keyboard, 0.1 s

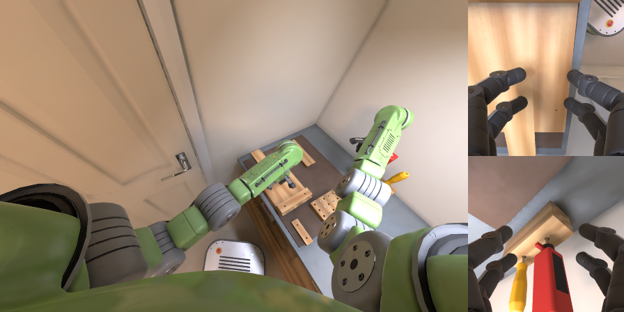R 613 621 396, 27 96 -3, 25 -4 97, 72, tips 18 -44 146, 18 44 147, -18 44 146, -18 -43 146. L 192 707 311, 0 100 0, -88 0 -47, 44, tips 18 30 146, 18 -30 146, -18 -30 146, -18 30 146. Base. Camera 798, 0 84 55, 100 0 0

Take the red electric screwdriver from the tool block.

R> d1 L> x1
